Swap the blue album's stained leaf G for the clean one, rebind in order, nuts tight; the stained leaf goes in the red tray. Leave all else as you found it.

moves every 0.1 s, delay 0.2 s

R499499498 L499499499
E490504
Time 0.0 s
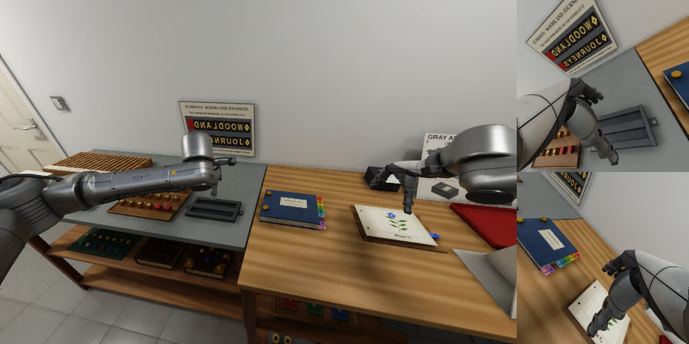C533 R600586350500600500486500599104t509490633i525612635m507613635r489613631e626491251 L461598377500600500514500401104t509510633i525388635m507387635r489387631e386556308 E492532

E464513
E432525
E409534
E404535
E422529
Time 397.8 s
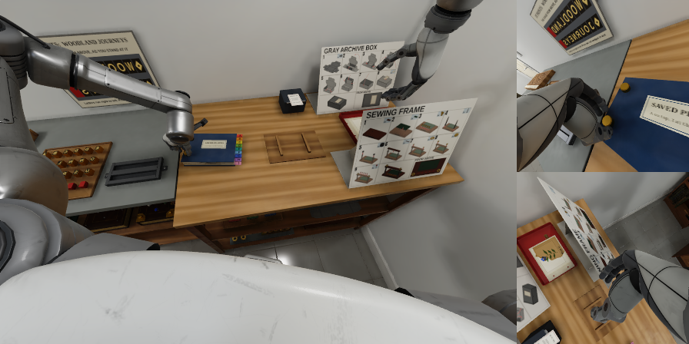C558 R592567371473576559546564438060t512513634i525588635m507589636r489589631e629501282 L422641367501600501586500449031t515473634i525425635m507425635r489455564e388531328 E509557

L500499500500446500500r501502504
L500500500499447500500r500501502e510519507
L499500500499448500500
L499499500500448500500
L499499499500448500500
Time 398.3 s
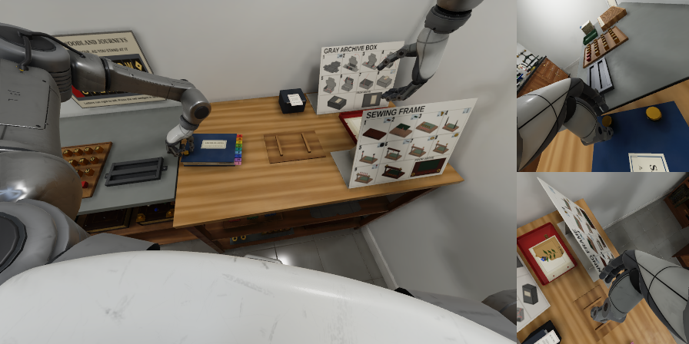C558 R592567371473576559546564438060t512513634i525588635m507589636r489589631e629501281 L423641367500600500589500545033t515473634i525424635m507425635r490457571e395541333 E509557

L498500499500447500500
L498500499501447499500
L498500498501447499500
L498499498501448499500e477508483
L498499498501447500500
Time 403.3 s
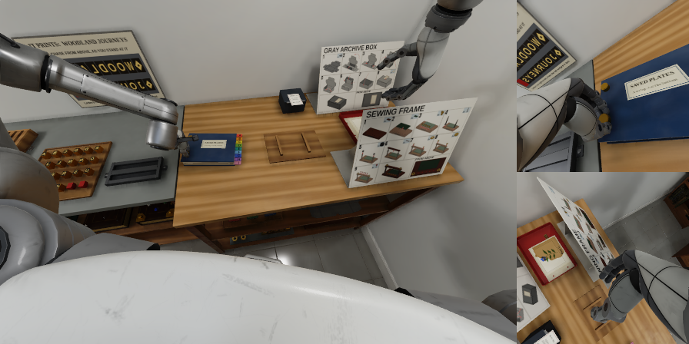C557 R592567371473576559546564438060t512513634i525588635m507589636r489589631e629501282 L423643367499600499521500402015t516464633i525433634m506432635r489454560e378525319 E509557

Lt499479492i499510497
Lt499479492m500513495
Lt499481493i499507497m500511495
Lt499487496i499505498m500508497
L500499499500499500500t499495499i499502500m500503499
L500499499500498500500t500501500i500500501m500499500
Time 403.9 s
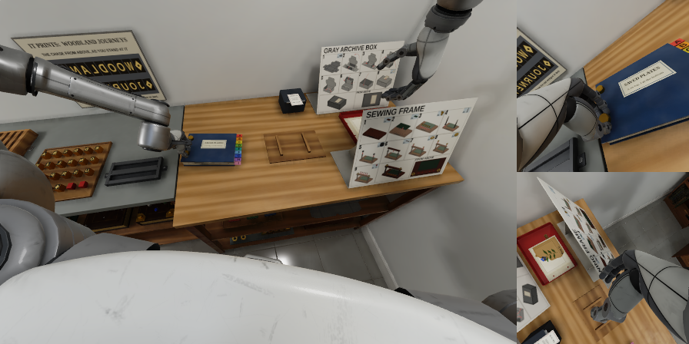C557 R592567371473576559546564438060t512513634i525588635m507589636r489589631e629501282 L423643366500600500517500401014t516464633i526434634m506432635r489454560e377525318 E509557

L500499499501497500500i500499500
L500498499501493500500t500501500m500499500
L499496499500474500500i500498500m500499500
L499493500500454500500t500502500i500497500m500497500e523509523
L500493500500444500500t499506500i500494500m500495500r500501503e530512528
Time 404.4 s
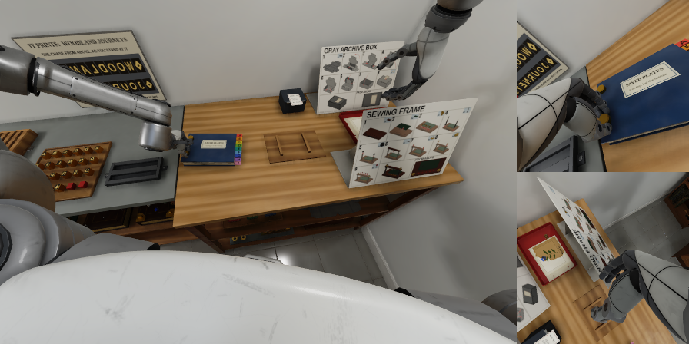C558 R592567371473576559546564438060t512513634i525588635m507589636r489589631e629501282 L423643366500600500528500404019t516467634i526432635m506431635r489454560e379527320 E509557

L501495501500442500500t499507500i499493500m500495500r500502506
L502498500500442501500i500496500r500502508
L501499499499442501500t500502500r500502507
L500499499499442500500r500501505
L499499500500442500500
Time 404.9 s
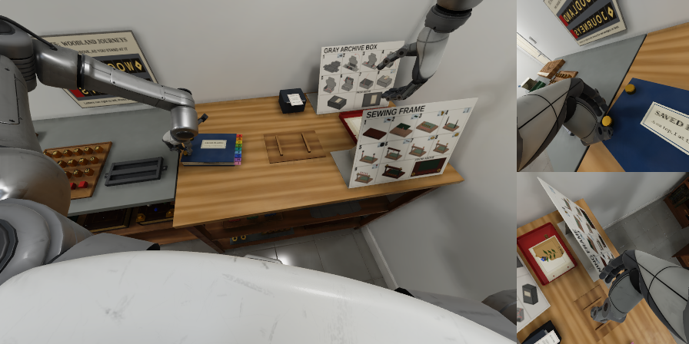C558 R592567371473576559546564438060t512513634i525588635m507589636r489589631e629501282 L422641367500600501594500465032t515473634i525425635m506425635r489456566e389533329 E509557

L499500500500442500500e510522507
L499500499500442499500r500500501
L499499499500442499500
L499499499500442500500
L499499499501442500500
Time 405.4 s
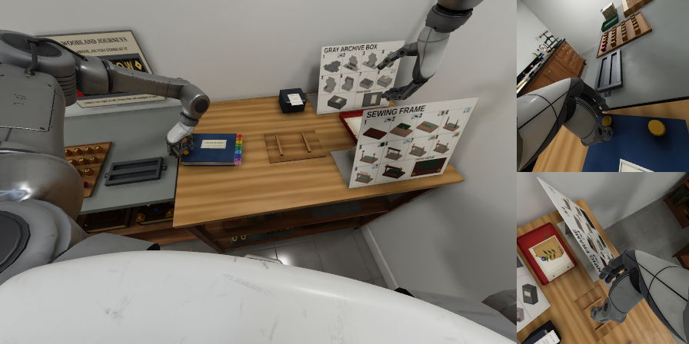C558 R592567371473576559546564438060t512513634i525588635m507589636r489589631e629501281 L422640367500600500574500567033t515474634i526425635m506425635r489457571e394544333 E509557

L498499499501442499500
L498499499501442499500e477510483
L498500499501442499500
L499501498501442499500
L499501498501442499500
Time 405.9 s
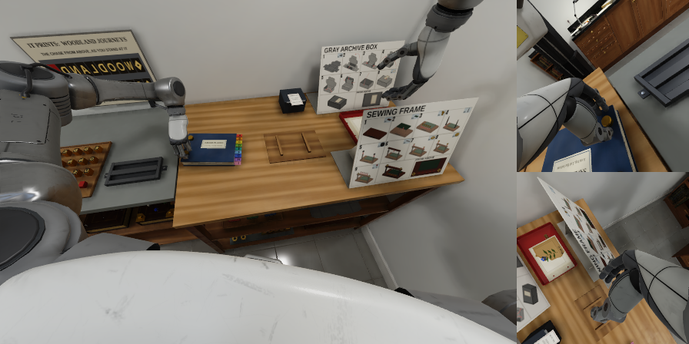C558 R592567371473576559546564438060t512513634i525588635m507589636r489589631e629501281 L422640367499600500476500597033t515474634i526425635m506425635r489457571e385552326 E509557

L499502498501442499500
L500503498501446499500
L500501498502466499500
L500499499502487499500
hold
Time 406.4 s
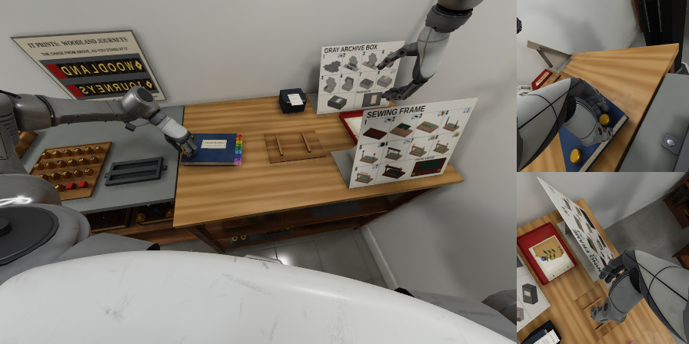C557 R592567371473576559546564438060t512513634i525588635m507589636r489589631e629501282 L422642366499600499402499520033t515474634i526425635m506425635r489457571e366550308 E509557

hold
hold
L500499498
hold
hold
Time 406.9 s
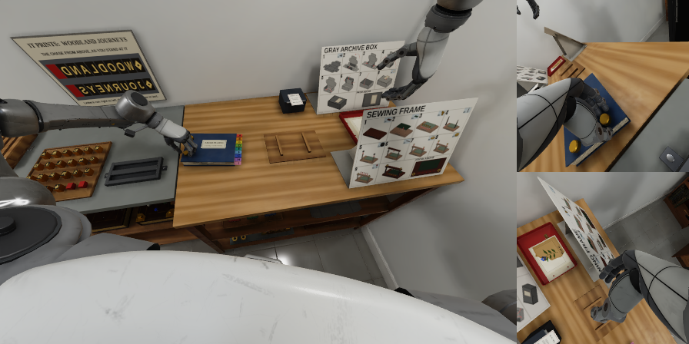C558 R592567371473576559546564438060t512513634i525588635m507589636r489589631e629501281 L422642366500600500401500515033t515474634i526425635m506425635r489457571e365550306 E509557

L501501499t500497500i500502500m500504500
L502502499t501496500i500504500m500505500
Lm500505500
L500500499500500500500t501497500i500504500m500505500
Lt500497500i500504500
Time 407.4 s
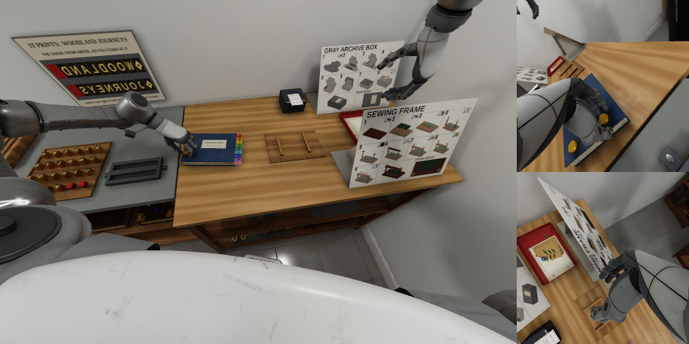C558 R592567371473576559546564438060t512513634i525588635m507589636r489589631e629501282 L422643366500600500401500515028t515471634i526427635m506428635r489457571e365551307 E509557

Lt500497500
L500500498500500500500t500501500i499499500m500501500
L500500498500504500500t501490497i499504499m500506498r500500499
L500500499500522500500t503474490i498512496m500514494r500500497e515505519
L500500500500542500500t505460481i497520493m499520490
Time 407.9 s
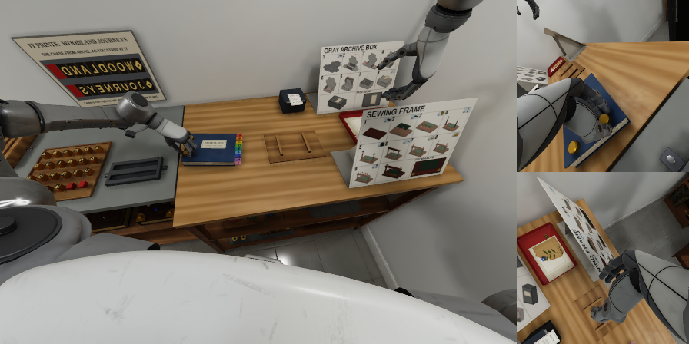C558 R592567371473576559546564438060t512513634i525588635m507589636r489589631e629501282 L422643366500600500401500515020t516468634i526431635m506431635r489457571e365551307 E509557

L501500500500551501500t505461480i497518493m499521489r500500497
L501500500500553501500t504464483i498516494m499521490r500500497
L502499500500554501500t503467484i498515494m500520490r500500497
L502499500500554501500t503470487i498513495m500517493r500500497
L502500499500554501500t502476490i498509497m500514494r500499497e535495528
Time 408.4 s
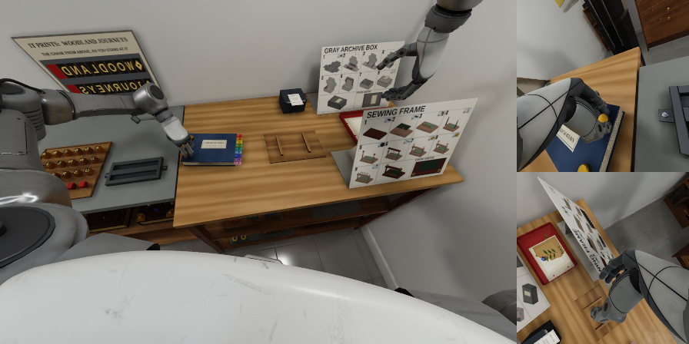C558 R592567371473576559546564438060t512513634i525588635m507589636r489589631e629501282 L422643366501600501435500576013t516463633i525435634m506433635r489457567e377554320 E509557

L502500499500554501500t501481493i499506498m499511496r500499497
L502500499500555502500t500485495i499504499m500509497r500499497
L502500498500555501500t500488496i499503499m500508497
L502500498500554501500t500489497i499503499m500507498r500499498
L502500498501553501500t500488496m500508497
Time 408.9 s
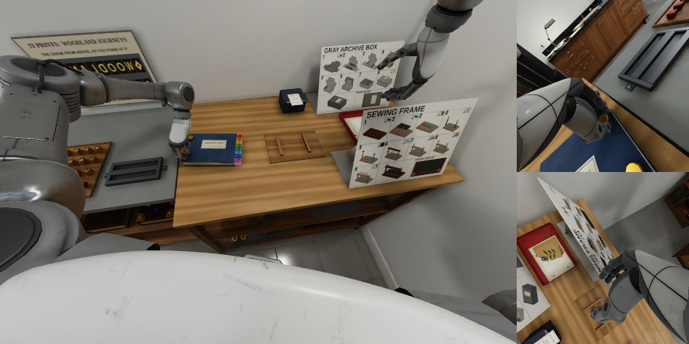C558 R592567371473576559546564438060t512513634i525588635m507589636r489589631e629501281 L422643367501600500529500596014t516464633i525435634m506433635r489456562e392550331 E509557

L501500498500554501500t500482494i499506498m500510496r500498499
L501500497500554500500t501478492i499508497m500512495e504481502
L501500497500553500500t501475490i499510496m499514494
L501500497500554500500t502474490
L500500497500554501500t502473490i498510497m500515494
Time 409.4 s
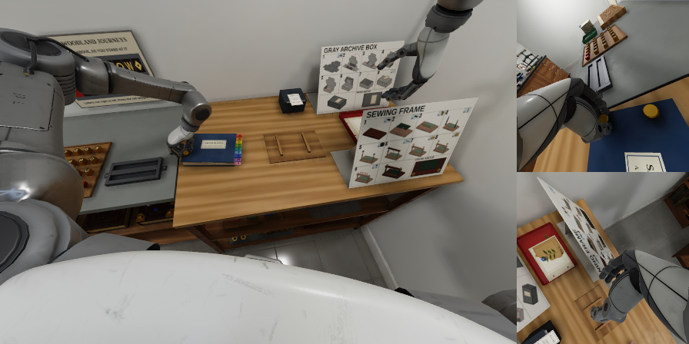C558 R592567371473576559546564438060t512513634i525588635m507589636r489589631e629501281 L423643367501600500596499527015t516465633i525435634m507433635r489454560e394540333 E509557

L499499496501553500500t501474490i498510497
L499500496501554500500t501474490
L499500497500554500500t501478492i499508498m499512495e476484479
L499500497500554500500t500483494i499505498m499510496
L499500497500550500500t499486496i499504499m499508497e478486477
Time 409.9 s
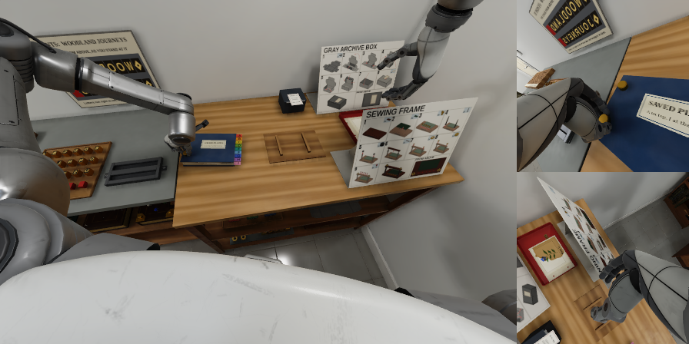C558 R592567371473576559546564438060t512513634i525588635m507589636r489589631e629501281 L423643367500600500575500434014t516464633i525435634m507433635r489453560e386531327 E509557

L498500497500532500500t499489497i500502499m500507498
L498500498501512499500t499490497m500506498
L499500498t499491497
Lt499490497
Lt499491497
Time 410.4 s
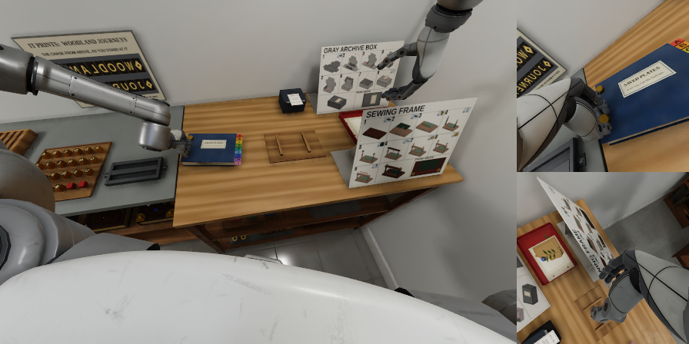C557 R592567371473576559546564438060t512513634i525588635m507589636r489589631e629501282 L423643366500600500516500401015t516465633i526434635m506433635r489453560e377525318 E509557

L499500498500498500500t500497499i500501500m500502499
L499499498499497499500t500501500i500499500m500499500
L499499499499496499500
L499498499500492500500t500501500i500499500m500499500
L499496498500474500500i500499500m500499500
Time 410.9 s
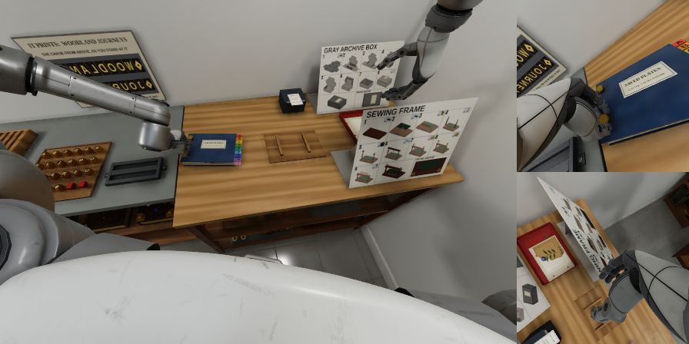C558 R592567371473576559546564438060t512513634i525588635m507589636r489589631e629501282 L423643366500600500519500402018t516467633i526433635m506432635r489453560e377525317 E509557

L499494499500454500500t500502500i500497500m500497500e524509524
L501494500500445500500t499506500i500493500m500494500r500501503e531512529
L502495500500443500500i500493500r500501506e529516526
L501498499499443501500i500496500r500501506e527519523
L501499499499443501500r500501506
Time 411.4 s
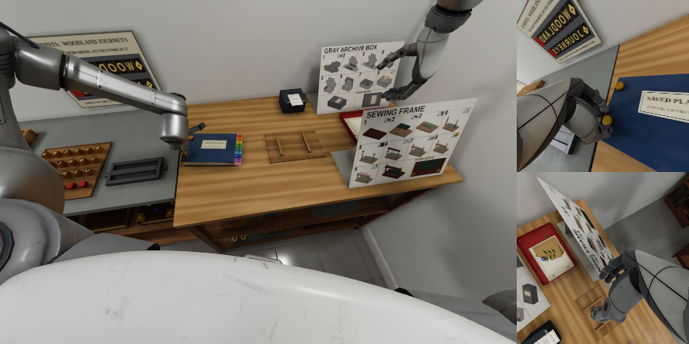C558 R592567371473576559546564438060t512513634i525588635m507589636r489589631e629501282 L422641367501600500577499437027t515471634i526427635m506427635r489454562e384528325 E509557

L501499500500442500500t500501501i500500501r500502505
L500500499500442500500r500502504
L499500499499443500500
L499500500499443499500r500500501
L499499500500443499500e500520501
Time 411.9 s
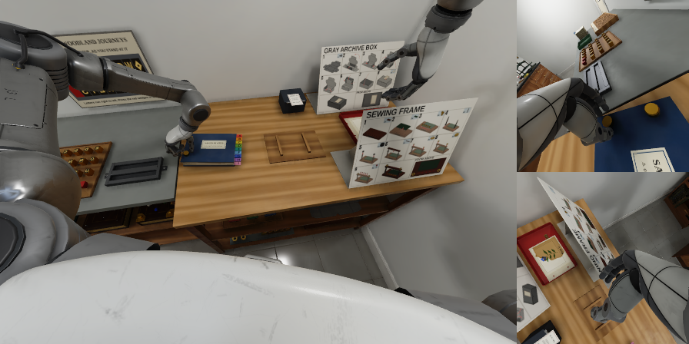C558 R592567371473576559546564438060t512513634i525588635m507589636r489589631e629501281 L422641366500600500592500538033t514474634i526425636m506425635r489457570e394539333 E509557

L499499499500443500500
L499499499500443500500
L498500498500443500500
L498500498501443499500
L498500498501443499500
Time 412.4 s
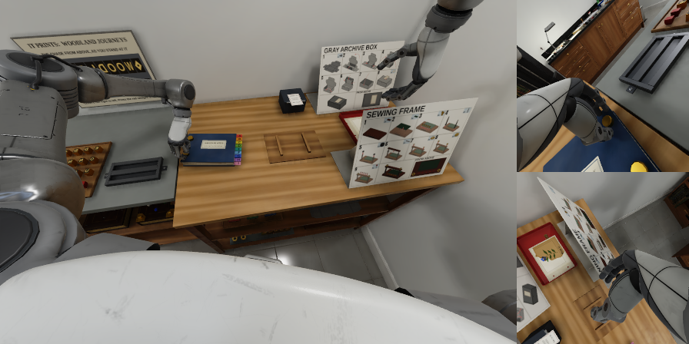C558 R592567371473576559546564438060t512513634i525588635m507589636r489589631e629501281 L422641367500600499511501599033t514474634i526425636m506425635r489457571e391549331 E509557

L498500498501443499500
L499501498501442499500e467498470
L500503498501442499500
L500503498501446499500
L500501498501466499500
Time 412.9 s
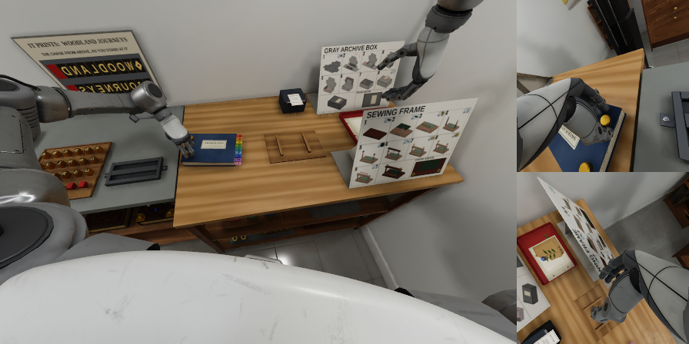C558 R592567371473576559546564438060t512513634i525588635m507589636r489589631e629501281 L422642366500600499418500557033t514474635i526425636m506425635r489457571e375552318 E509557

hold
hold
L500500500500500500500
L500499499
hold
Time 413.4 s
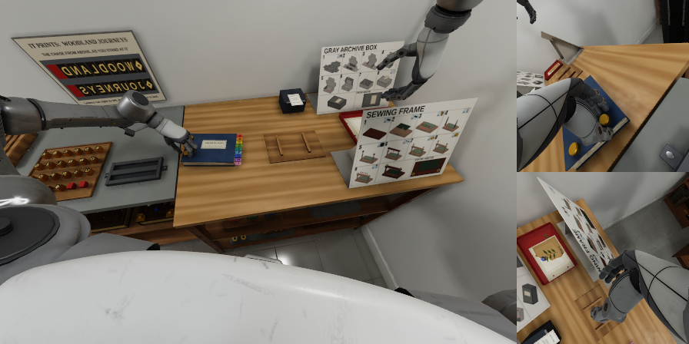C558 R592567371473576559546564438060t512513634i525588635m507589636r489589631e629501282 L422643366500600500402501520033t514474635i526425636m506425635r489457571e366550308 E509557

hold
hold
L501501499501500500500t501495500i500505500m501503500
L502502499t501494500i500506500m501505500
Lt501494500i499507500
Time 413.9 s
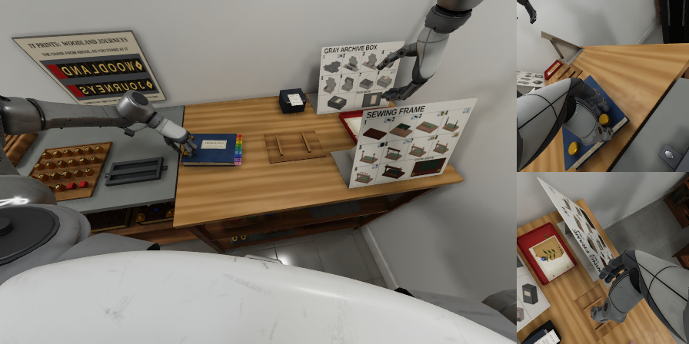C557 R592567371473576559546564438060t512513634i525588635m507589636r489589631e629501282 L422643366500600500402501520033t514474635i526425636m506425635r489457571e366550308 E509557

L501501499t501495500m500505500
Lt501488497i499508498m499505498r500500499
L500501499501500501500t502476491i498514495m499511495r500500497
Lt503474490i498513495m499512495
L500500499500504500500t501481494i499507498m500509497r500500497
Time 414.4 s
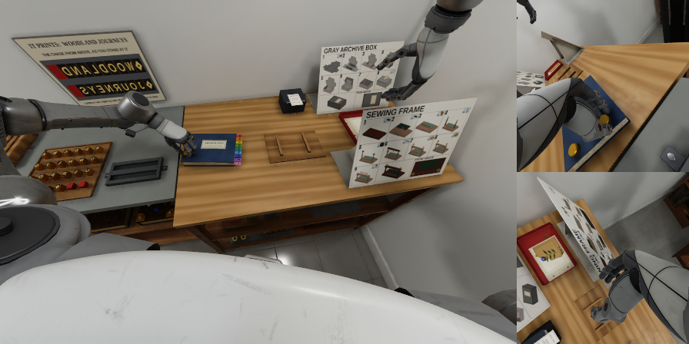C557 R592567371473576559546564438060t512513634i525588635m507589636r489589631e629501282 L422643366501600500402501520017t516466634i525433635m507432635r489456571e366550308 E509557

L501500499500522500500t501479493i499509498m500511496r500500497
L501500499500542501500t501479492r500500497
L501500500500551501500t501482494i499507498m500509497r500500497
L501500500500553501500t500487496i499503499m500506498r500499497
L501500499500554501500t500491497i499502499m500504498r500499497
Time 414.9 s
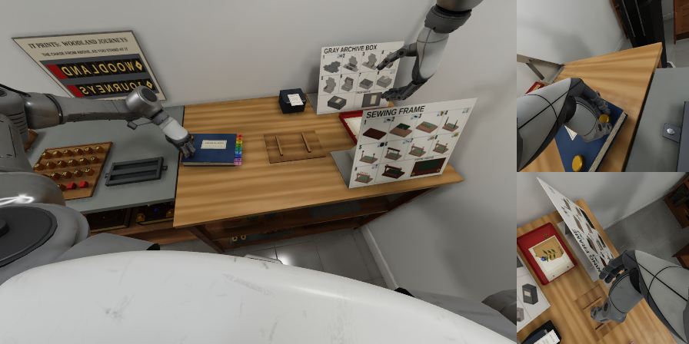C557 R592567371473576559546564438060t512513634i525588635m507589636r489589631e629501282 L422643366501600501418500558014t516465634i526435635m507432635r489456566e371552314 E509557

L502500499500554502500t499494499i499501500m500503499r500499497
L502500499500553502500t499496499i500499500m500502499r500499498e534495527
L502500499500553501500t499493498i500501500m500504499r500498499
L502501499500554501500t499493498m500503499
L501501499500554502500t499493498
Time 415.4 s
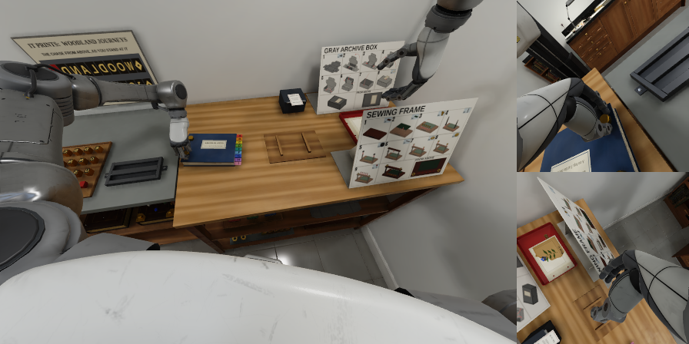C558 R592567371473576559546564438060t512513634i525588635m507589636r489589631e629501281 L422643367501600501502499600017t516466634i525434635m507432635r489455561e387552328 E509557

L500501499500554502500t499492497i500503499m500503498e517485511
L501501499500554501500t499492497r499500499
L501500499500553501500t499490497m500504498
L500500498500553501500t500486496i499506499m500507498
L500500498500553500500t501477492i498511497m499511496r500500501
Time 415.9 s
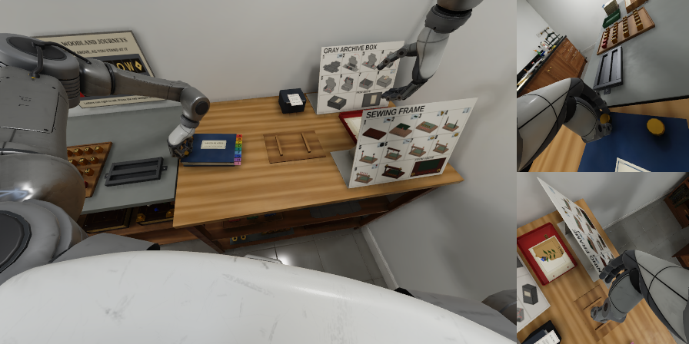C558 R592567371473576559546564438060t512513634i525588635m507589636r489589631e629501282 L423643367500600500590500544017t516466633i526433635m507432634r489454560e395542334 E509557

L500500498500553500500t501473490i498513496m499513495e493481494
L500500498500553500500t501475491i498512496m499512495r501500500
L500500498500552500500t500479493i499510497m500509496r500500499
L500500498501552500500t499483495i499508498m501507497
L500500498501552500500t499487496i499506498m501505498e478484481
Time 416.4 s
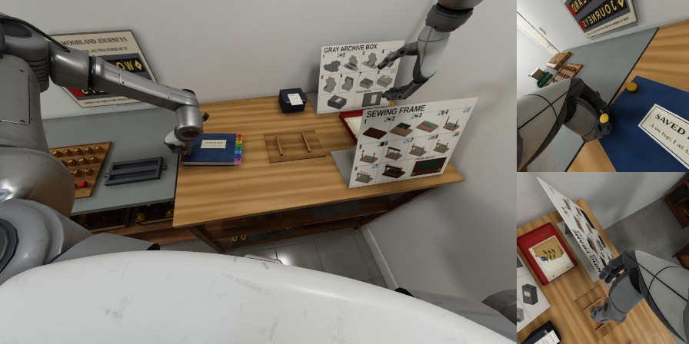C558 R592567371473576559546564438060t512513634i525588635m507589636r489589631e629501282 L423642367500600500590500457015t516464634i525434635m506434635r489454561e391533331 E509557

L500500498500553500500t498491498i499504499m501504499
L500500498500549500500t498494498i500503499m500503498
L500500498500530500500t497496499i500502500m500503499
L500500498500511500500t498497499m500502499r500501502
Lt498496499m500504498r500501503
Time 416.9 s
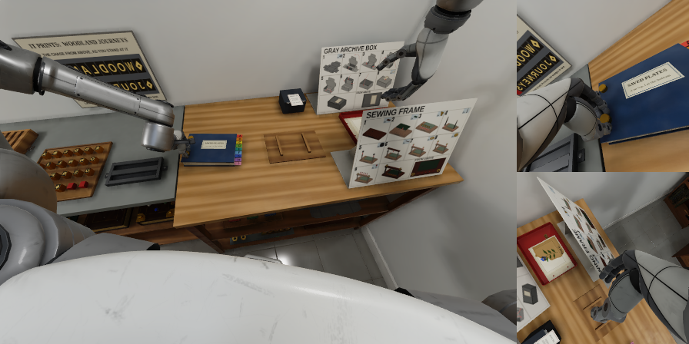C557 R592567371473576559546564438060t512513634i525588635m507589636r489589631e629501282 L423643366500600500520501402017t516465634i526433636m507432635r489454560e379526319 E509557

Lt498495499i500503499r500501502
L500501498500498499500t498496499i500502499m500503499
L500500498500497499500t499499500i500501500m500501500r500500499
L501500499499495499500t500501500i499500500m500499500
L501500499499495499500i499499500
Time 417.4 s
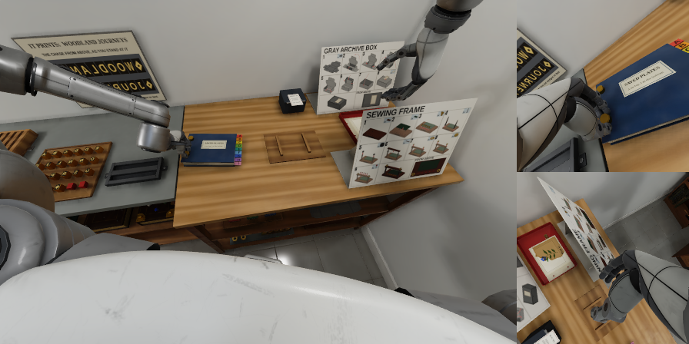C558 R592567371473576559546564438060t512513634i525588635m507589636r489589631e629501282 L423643366500600501517501401017t516465634i526432636m507431635r489455563e377525317 E509557

L500499499500492500500t500501500m500499500
L500497499500474500500t500501500i500498500m500499500
L500495500500455500500t499503500i500497500m500497500
L501494500500445500500t499506500i500492500m500494500r500501502
L501495500499443501500t499506500i500493500m500495500r500501505
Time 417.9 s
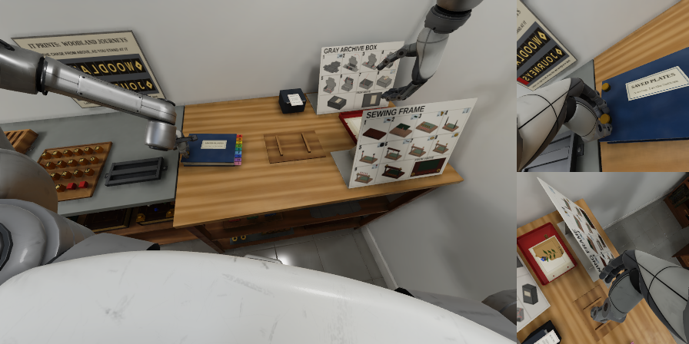C557 R592567371473576559546564438060t512513634i525588635m507589636r489589631e629501282 L423642366501600500544499410021t516467634i526430636m507429635r489455562e379526320 E509557

L500498500499443501500i500496500m500498500r501502507e529517524
L500499500499444500500r501501506
L500499499499444500500i500501500r500500504
L500499499499443500500r500500503
L499499500499444500500
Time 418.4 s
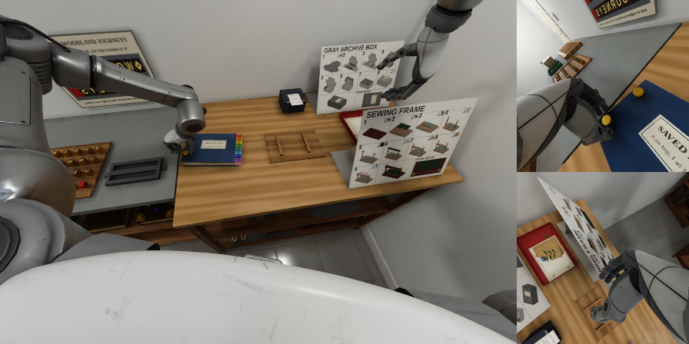C558 R592567371473576559546564438060t512513634i525588635m507589636r489589631e629501281 L423641366501600500600499504033t515473634i525424636m507425635r489457570e392536332 E509557

L499499500500444500500
L499499500500444500500
L498499499499444500500
L498499499499444500500e492516494
L498500499500444500500
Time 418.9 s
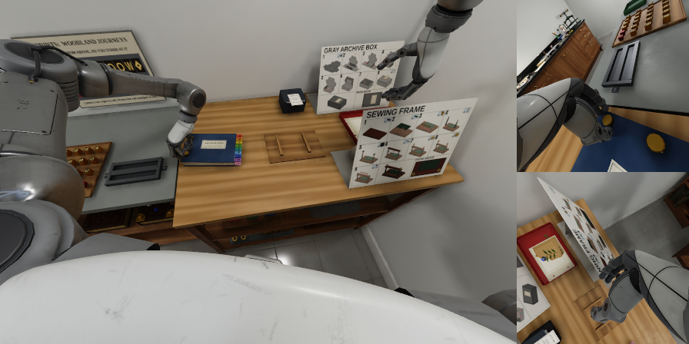C558 R592567371473576559546564438060t512513634i525588635m507589636r489589631e629501281 L423641366500600500555500583033t515474634i525424636m507425635r489457571e393546332 E509557

L498499499501444499500
L498499498501444499500
L498500498500445499500
L499502497500444499500
L500503498500444499500
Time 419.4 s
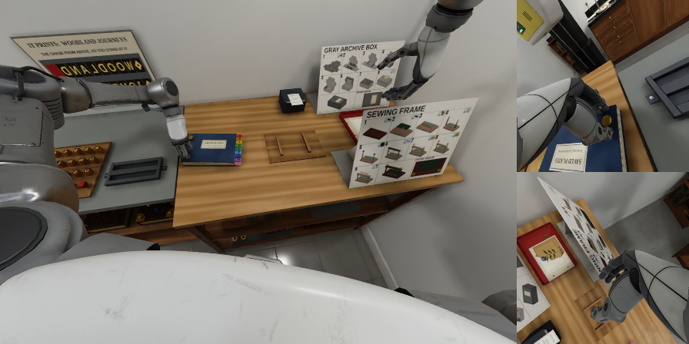C558 R592567371473576559546564438060t512513634i525588635m507589636r489589631e629501281 L422641366500600500456500590033t515474634i525424636m507425635r489457571e383552325 E509557

L500503498501448499500
L499501498501467499500
L500499499501488499500
L501499500
hold
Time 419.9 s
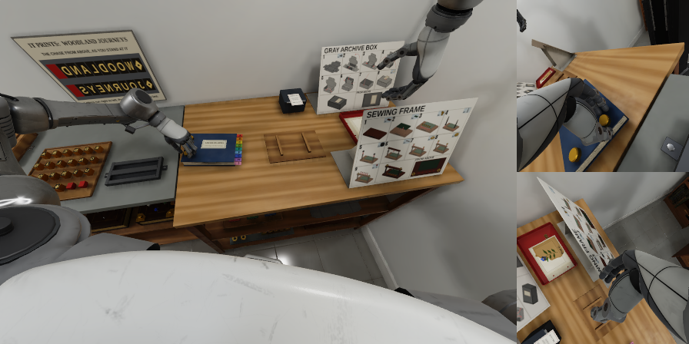C557 R592567371473576559546564438060t512513634i525588635m507589636r489589631e629501282 L422642366500600499405501530033t515474634i525425636m507425635r489457571e368552310 E509557

hold
hold
hold
hold
L501500499500500501500t501497500i500505500m500504500
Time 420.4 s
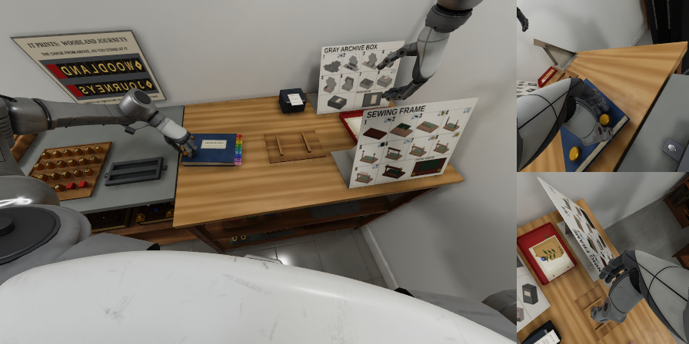C558 R592567371473576559546564438060t512513634i525588635m507589636r489589631e629501282 L422642366501600500405501530033t515474634i526424636m507425635r489457571e367552309 E509557

L501501499t501495500i500507500m500505500
Lm500505500
Lt501496500i500506499m500505500
Lt500499500i500503499m500501500
Lt501489497i499509498m500506498r500500499
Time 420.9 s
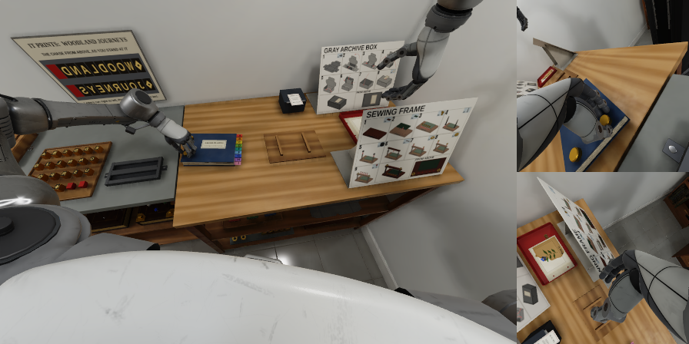C557 R592567371473576559546564438060t512513634i525588635m507589636r489589631e629501282 L422642366500600500405500530023t515469634i526429636m507430635r489457571e367552310 E509557

Lt503473490i498515495m499512494r500500497
L500500498500504501500t505462482i497521492m499519491e505500506
L500500499500523501500t504466484i497517493m499517491r500500497e517502519
L501500499500544500500t503468486i497515494m500517492r500500497
L501500499500554500500t502472488i497513495m500515493r500500497
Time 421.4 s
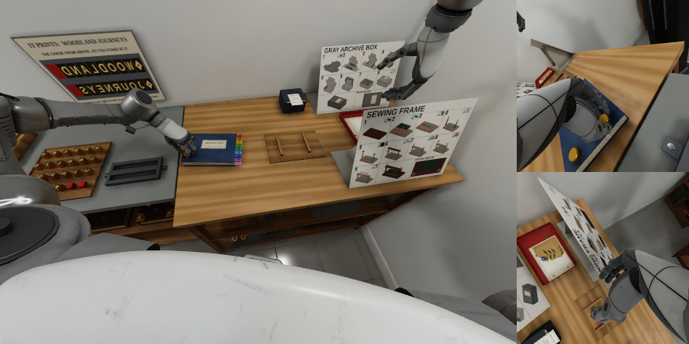C558 R592567371473576559546564438060t512513634i525588635m507589636r489589631e629501282 L422643366500600500407500536013t516464633i526436634m506432635r489457569e368552310 E509557

L502500500500555501500t501479492i498510497m500511496r500500497
L502500499500556501500t500487496i499506499m500507498r500499497
L502500499500556501500t499492498i499503500m500504499r500499497
L502500499500556501500t499496499i500501500m500502499r500499497
L502500499500555501500t499502500i500498500m500499500r500499498e527487519
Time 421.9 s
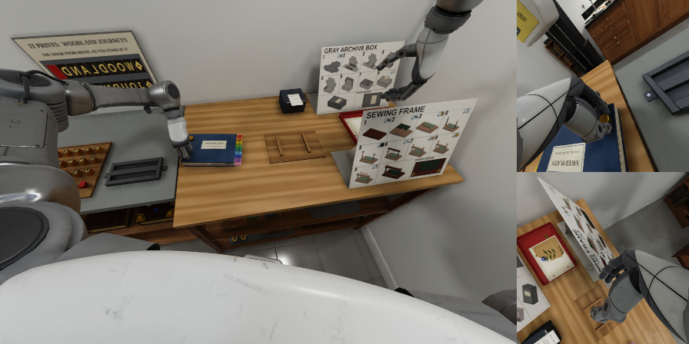C558 R592567371473576559546564438060t512513634i525588635m507589636r489589631e629501281 L422643366501600500479500598015t516466633i526436635m507433635r489456564e384554325 E509557

L502500499500556501500t499499500r500499502
L501500499500556501500t500494499i500501500m500502500r500500503
L501500499500556501500t500487497i499506499m500506498
L501500498500556501500t501479493i498511497m500510496r499500500
L501501498500556500500t501478493i498512496r500499498
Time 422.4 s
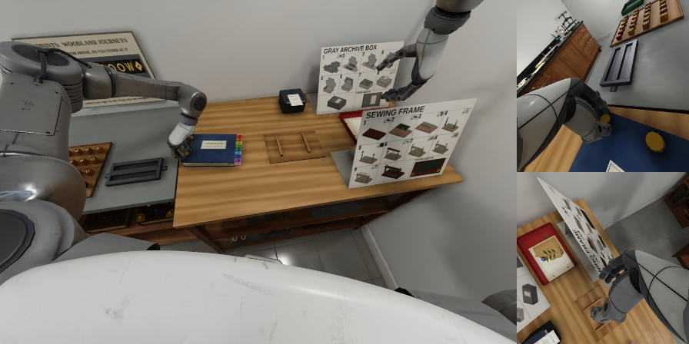C558 R592568371473576559546564438060t512513634i525588635m507589636r489589631e629501281 L422643366500600500573500569018t516467634i526433635m507433635r489455564e394547333 E509557

L501500499500555500500t500487496i499508498m500504498r500499497
L501500498500555500500t499495499i500504499m500501500r500499497e493481494
L501500498500555500500t499496499m500501499r500499497
L501500498500555500500t499496499i500504499r500499499
L500501498500555499500t499497499i500504499m500501499r500500501
